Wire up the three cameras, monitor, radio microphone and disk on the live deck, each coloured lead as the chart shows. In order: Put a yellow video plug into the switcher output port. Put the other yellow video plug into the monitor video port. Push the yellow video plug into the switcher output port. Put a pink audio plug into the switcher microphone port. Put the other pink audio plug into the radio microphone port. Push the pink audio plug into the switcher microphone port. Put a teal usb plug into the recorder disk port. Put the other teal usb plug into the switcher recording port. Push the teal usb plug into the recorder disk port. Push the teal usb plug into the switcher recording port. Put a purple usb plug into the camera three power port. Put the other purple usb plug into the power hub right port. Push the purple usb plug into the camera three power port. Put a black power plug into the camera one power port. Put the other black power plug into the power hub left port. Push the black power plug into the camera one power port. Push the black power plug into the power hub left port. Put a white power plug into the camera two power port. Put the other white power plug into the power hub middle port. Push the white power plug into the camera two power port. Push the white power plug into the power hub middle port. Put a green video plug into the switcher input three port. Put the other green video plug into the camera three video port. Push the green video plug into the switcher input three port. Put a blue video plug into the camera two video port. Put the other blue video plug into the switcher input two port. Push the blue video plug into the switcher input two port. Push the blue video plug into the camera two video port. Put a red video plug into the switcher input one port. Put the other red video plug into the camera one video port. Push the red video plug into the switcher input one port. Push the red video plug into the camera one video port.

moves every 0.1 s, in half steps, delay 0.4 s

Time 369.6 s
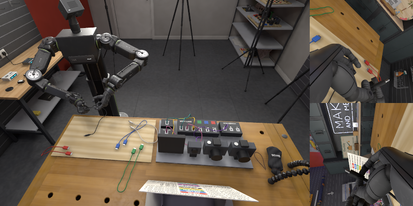C543 R387676438578444471503549413000t514529590i516546591m506537553r492536547l482535543e293654487 L399675438406527479469457585021t514483590i514438591m505463563r492466556l482467550e470648534

R354516491538508504500 L448616468487518426500
R356516491538508504500 L448614468489518426500
R362516491536508502500 L448610470489518430500
R378512491532506502500t503511494i502490493 L454596474490516438500
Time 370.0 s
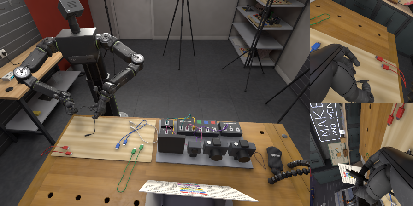C543 R364679435578454457498566425000t514529590i516546591m506537553r492536547l482535543e272647490 L391695433422561486465475590025t513486590i513435592m505463563r492466556l482467550e461652522

R402510493526506502500 L464578480490512448500
R436504498 L478550490492508466500
R468500500 L490526496
hold
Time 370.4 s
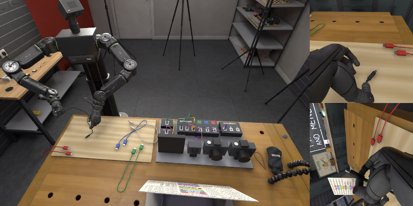C543 R345682433577464447494579438000t514529590i516546591m506537553r492536547l482535543e259641496 L385711428445583489468491594025t513486590i513435592m505463563r492466556l482467550e451656514

L500502502500500498500
hold
hold
hold
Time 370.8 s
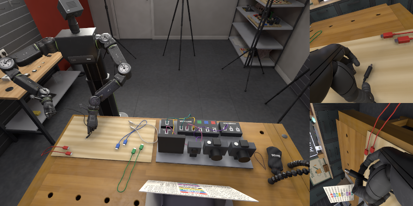C543 R334683432576470442492584446000t515529590i517546591m506537553r492536547l482535543e250638501 L382720426461591488472500596025t513486590i513435592m505463563r492466556l482467550e442660509

hold
hold
R504500502 L502498502
hold
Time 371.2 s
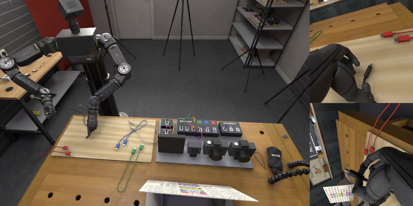C543 R334683432576470442492584446000t515529590i517547592m506537553r492536547l482535543e250638502 L382720426461591488472500596025t513486590i513435592m505463563r492466556l482467550e441660509

hold
L502498502
hold
hold
Rt502506498i499493496m500501499 L518482506512500500500
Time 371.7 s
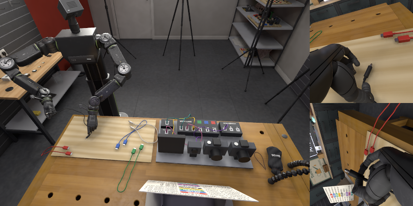C543 R334684432576470442492584446000t515529590i517547592m506537553r492536547l482535543e250638501 L382720426461591488472500596025t513486590i513435592m505463563r492466556l482467550e441660509

Rt502505498i499495497 L536464508524500498500e516454488
L548448502534488494500e508438478
L546446492536474490500
L532454472528450484500
L512466456518432478500
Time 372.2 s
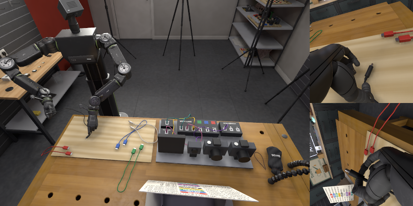C543 R334684432576470442492584446001t516529590i516547592m506538552r492536547l482535543e250638501 L383719426461592491472498596025t513486590i513435592m505463563r492466556l482467550e442660509

Rm500500501 L486488450502418476500
Ri501494497 L468508458488414478500
Rt501506497 L456526484474422484500
Rt501507497i502493496 L454540514466436494500e424534487
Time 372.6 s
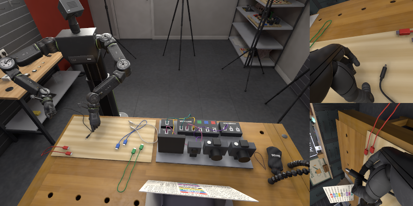C543 R335684432576470442492584446001t516529591i515547592m506538552r492536547l482535543e250638501 L390712424466594501457483589025t513486590i513435592m505463563r492466556l482467550e442651505

L458544542464454502500
Rt501508497i501492496 L466544554466472508500
Ri500492495 L476530546
L488518528
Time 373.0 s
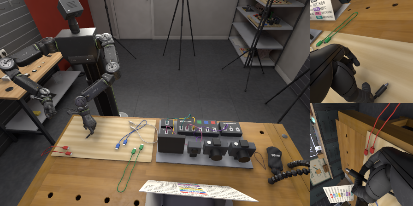C543 R334684432576470442492584446001t516529590i516547592m506538553r492536547l482535543e250638501 L385714418480596481419495559025t513486590i513435592m505463563r492466556l482467550e423653498

L496506512496498502500
R500498502
Rt501509496i502491495
hold
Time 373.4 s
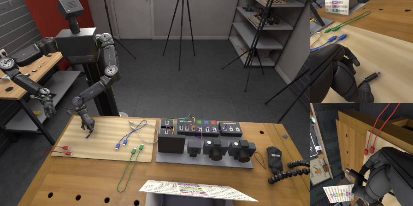C543 R334684432576470442492584446001t516529591i515547592m506538553r492536547l482535543e250638501 L381720424480592465413500549025t513486590i513435592m505463563r492466556l482467550e423658500

L502504500500498500500t501495500i501505500
L504516492500494500500
L506530486498490500500i501505500
L506542482498488500500i500505500
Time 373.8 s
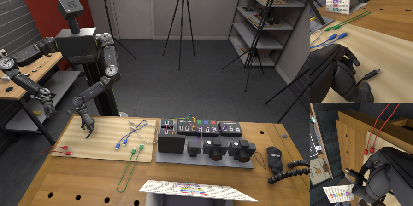C543 R334684432576470442492584446001t516529591i517547592m506538553r492536547l482535543e250638501 L380720424480591465413500549025t513486590i513435592m505463563r492466556l482467550e423658500

L506546486498488500500i500505500
L502542494t500498500i500505500
L502530500500496500500t500497500i501505500
Lt500496500i500505500
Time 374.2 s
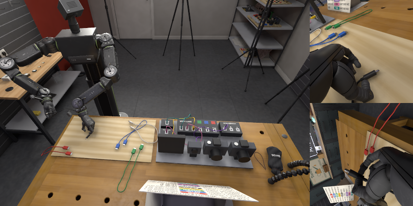C543 R334684432576470442492584446001t515529591i517547592m506538553r492536547l482535543e250638501 L381723422481591464411500546018t514482590i514440592m505463563r492466556l482467550e421659500

L502506502t501496500i501505500
Lt500496500i500505500
Lt500496500i501505500
Lt500496500i501505500
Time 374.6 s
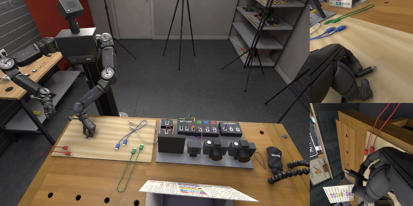C543 R334684432576470442492584446001t516529591i517547592m506538553r492536547l482535543e250638501 L381729421483591463409500542012t514479590i515446592m505463563r492466556l482467550e415663500

Li501505500
Lt500501500i500501500
Lt500499499i500502498m500500499r500500499
Lt500496498i501504497m500500497r500500497l500500498
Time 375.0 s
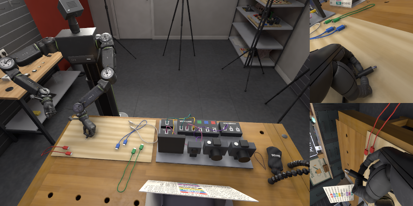C543 R334684432576470442492584446001t516529591i517547592m506538553r492536547l482535543e250638501 L381730421483591463409500542005t515475590i516452592m505463563r492466556l482467550e415663500

Rt502509496i500490494 Lt500494498i501505497l501500498
Lm500500497
Lt500494498i501506497m500500497r500500498l501500498
Lr500500498
Lt500494498m500500497r500500498l500500498
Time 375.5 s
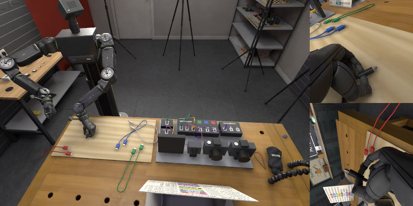C543 R334684432576470442492584446001t516529591i517547592m506538553r492536547l482535543e250638501 L381730421483591463409500542003t515474589i516454591m505463561r492466554l482467549e415663500

Li500506497r500500498l500500498
R502496502502498500500 L502494502t500491497i500509496m500500498r500500498
R500494504502494500500 L502480502t501489496i501511494m500500498r500500498l500499498
R496488506504490498500 L502458502500502500500i501510494m500500498r500499498
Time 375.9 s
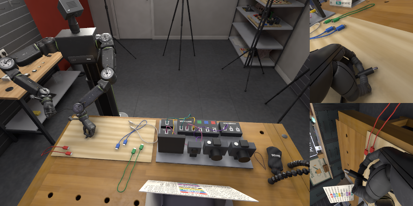C543 R334684432576470442492584446001t516529591i518547592m506538553r492536547l482535543e250638501 L381730421483591463409500542002t515473589i517455591m505463558r492466552l483467547e415663500

R494482508504486496500 L504430502500504500500t501492497i500507496m500500498e528462486
R490478510504482496500 L506412500504512498500t501495498i501505498m500499498l500499499
R490476512504478496500 L514408494512532496500t501493498i501506497r500499499
R490474512506474496500 L522412488518552496500t501492497i501508496
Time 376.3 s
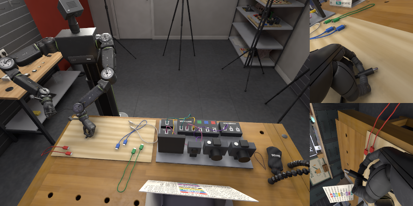C543 R334683432576470443493584447001t516529591i518547592m506538553r492536547l482535543e250638502 L381729421483591463409500542002t515473590i517455591m505463555r492467550l482467545e415663500

R492470512510472496500 L528422484522570494500t501491496i502509494l500499500
R494468512512470500500t503509496i499490493 L530428484520578494500t501489495i502510494r499499499
R496468512514472504500t504511495i500489492 L532428486518582492500i503511493e562442506
R502466512518476506500t504512494i500488491 L530428490512582490500t502488494
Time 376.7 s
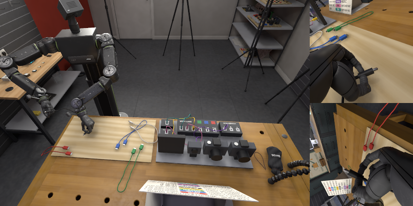C543 R333680433581470450500586448001t516529591i518546592m506538553r492536547l482535543e245638506 L382716420481593468413500550002t515473590i516455592m505462552r492465548l482466543e424654498

R512464512522482510500 L530424498506582488500
R520462510524490514500t502512494i502489493 L530424506500582484500
R524462510526498516500 L530422514494582480500
R520464510526508516500t501512494 L530422522490580476500
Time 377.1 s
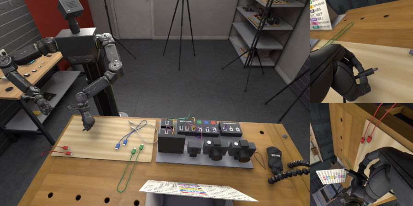C543 R332676435588473461508589455001t517529591i517546592m506538553r492536547l482535543e241639511 L386705418475596488441495580002t515473590i516455592m505462552r491464547l482465543e434646499

R510462508524516516500 L528420530484576470500e554450526
R502462506520522514500 L526420536480572468500
R496462504516524512500e554386494 L522428540480564468500
R494464504514524510500e534424502 L518436540480556468500
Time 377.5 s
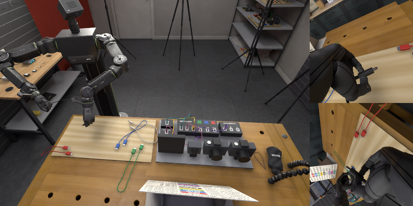C543 R334671436592482464506594466001t518529591i516546592m506538553r492536547l482535543e243628508 L390695419480598497475498597002t515473590i516455592m505462552r491464547l482465543e441640502

R494466506514526508500e516452508 L516438540480552466500
R492466510514526506500e512460512 L516436546476554462500
R490462512516528504500e512458516 L518430550474558456500
R490458514516530504500e512456518 L520424554472560454500
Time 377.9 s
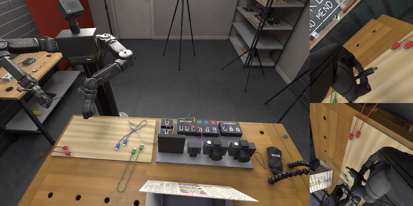C543 R336666437589493455496597477001t518529591i516546592m506538553r492536547l482535543e252605505 L395683423495600493516508598002t515473590i516455592m505462552r491464547l482465543e450633507

R490458514516530502500e510458520 L520424556472562452500
R490458512514528502500e512460518 L520424556474562450500
R488462510512526500500e512464518 L520426554474562450500
R488466508510524500500t500512494i502488492e512468516 L520426550476560450500
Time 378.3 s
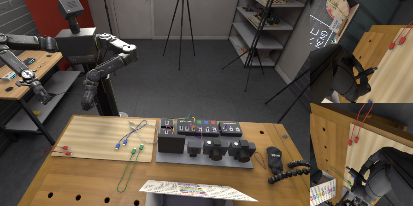C543 R334660437580500441490599486001t518529591i516546592m506538553r492536547l482535543e254595508 L398671430514596477550513586002t515473590i516455592m505462552r491464547l482465543e458625514

R488470506508520500500e510474514 L518432546478554454500
R490474508506518500500e506480510 L516440540480548458500t501487494i503512492
R492480506506512500500e504488508 L512456530486534470500
R496488506504508500500e502494502 L506474518492520482500
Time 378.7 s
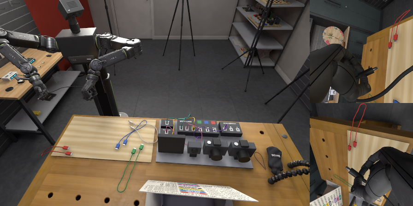C543 R332654438572505430487599495001t518529591i516546592m506538553r492536547l482535543e255591510 L402661437526587459575508566002t515473590i516455592m505462552r491464547l482465543e463620520

R498494502e502498500 Lt501489495i502511494
Re502500498 Lt500493497i501508496
Lt500494498i501506497
Li501507496
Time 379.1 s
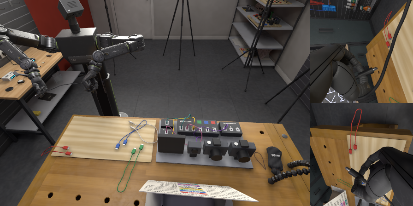C543 R330650439564509423487599501001t517529591i516546592m506538553r492536547l482535543e256587513 L405650443532574441591493541002t515472590i516455592m505462552r491464547l482465543e467616527

hold
hold
hold
hold
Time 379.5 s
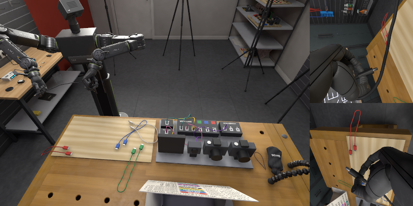C543 R330650439563509423487599501001t517529591i516546592m506538553r492536547l482535543e256587513 L405649443532573440592492539002t515473591i516455592m505462552r491464547l482465543e468615527

B500501500
B502504501
B504509502
B506515504
B508520505
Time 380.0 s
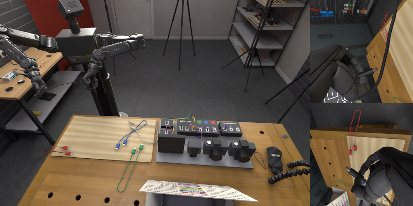C543 R330650439563509423487599501001t517529591i516546592m506538553r492536547l482535543e256587513 L405649443532573440592492539002t515473591i515455592m505462552r491464547l482465543e468615527

B511526507
B513531508
B515536509
B517540510
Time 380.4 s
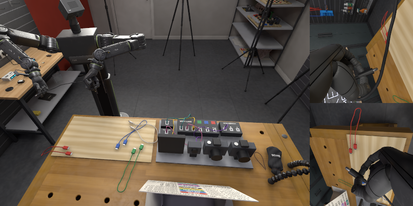C543 R333650438563509423487599501001t517529591i516546592m506538553r492536547l482535543e259587511 L408649443533573440591491540002t515473591i515455592m505462552r491464547l482465543e471615527

B518545511
B520549512
B522553513
B523557514
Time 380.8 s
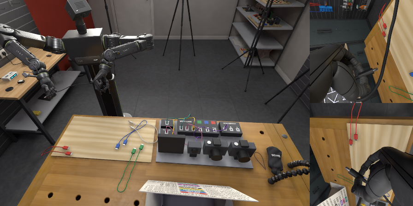C543 R350650433565509425487599501001t517529591i516546592m506538553r492536547l482535543e273587505 L424649440534573441591492542002t515473591i515455592m505462552r491464547l482465543e485615525

B524560515
B525563516
Rt500511494i502488491 B527566517
R500498504 B528568517
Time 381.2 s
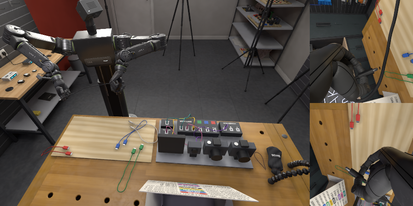C543 R378650426568509427487599500001t517529591i516546592m506538553r492536547l482535543e303587494 L453649436536573442589492545002t515473591i515455592m505462552r491464547l482465543e514615523

B528570517
B529571518
B529573518
B530573518
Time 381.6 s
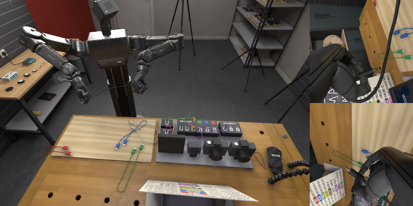C543 R413650420571509430487599500001t517529591i516546592m506538553r492536547l482535543e335587484 L486649432539573444587492549002t514473591i515455592m505462552r491464547l482465543e544615523

B529574518
B530573518
B529573518
B529571518
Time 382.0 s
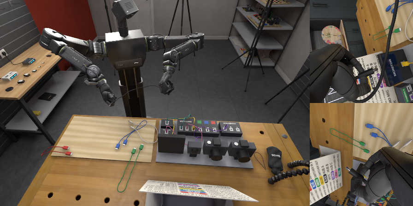C543 R451650414575509434487599499001t517529591i516546592m506538553r492536547l482535543e370587474 L524649430542573446584492553002t514473591i515455592m505462552r491464547l482465543e577615523

L498498502 B528570518
B528568517
Rt499512495 B527567516
B526564516
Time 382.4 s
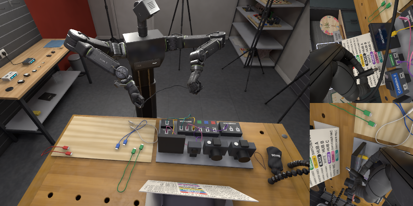C543 R486650410578509438487599498001t517529591i516546592m506538553r492536547l482535543e397587468 L558649430544573448582492557002t514473591i515455592m505462552r491464547l482465543e602615525

B524561515
B523557515
B522554513
B521550513
